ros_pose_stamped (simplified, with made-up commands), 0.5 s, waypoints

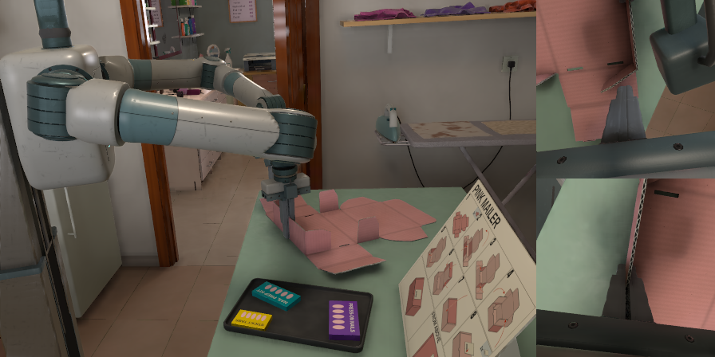R 567 -7 18, 2 0 -100, 100 10 2, 2. L 574 140 95, 0 -1 -100, -99 -10 0, 0. Base. Camera 228 -1166 610, 23 92 -33, 96 -26 -6
right_pose: {position: {x: 0.5675, y: -0.0070, z: 0.0182}, orientation: {x: 0.672, y: 0.740, z: 0.007, w: 0.004}}
right_gripper: {position: 0.0024}
left_pose: {position: {x: 0.5744, y: 0.1398, z: 0.0949}, orientation: {x: 0.743, y: -0.669, z: 0.001, w: 0.002}}
left_gripper: {position: 0.0000}
base: {forward: 0.0000, left: 0.0000, turn_left: 0.000}

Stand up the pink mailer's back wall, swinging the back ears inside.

right_pose: {position: {x: 0.5673, y: -0.0123, z: 0.0062}, orientation: {x: 0.676, y: 0.737, z: -0.002, w: -0.002}}
right_gripper: {position: 0.0004}
left_pose: {position: {x: 0.6736, y: 0.1234, z: 0.1049}, orientation: {x: 0.743, y: -0.669, z: 0.000, w: 0.001}}
left_gripper: {position: 0.0804}
base: {forward: 0.0001, left: -0.0003, turn_left: -0.001}
